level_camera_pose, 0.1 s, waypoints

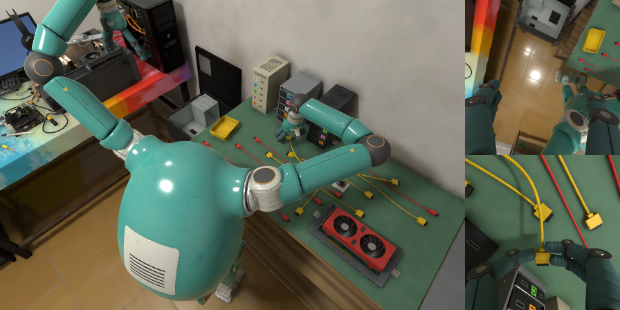R 207 875 759, -2 99 13, -98 1 -21, 15, tips 0 -18 129, 12 10 128, -12 17 131. L -401 501 867, 0 100 0, 91 0 -41, 126, tips 0 75 145, 12 -74 147, -12 -74 147. Base. Camera 1722, -3 79 62, 100 4 0
R552719440498599513402501479015t500500500i500500500m500500500 L400625467500600500591500459126t500500500i500500500m500500500 B500500500

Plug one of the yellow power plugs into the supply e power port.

R560719433505599513406500534000t500511494i500495497m500487493
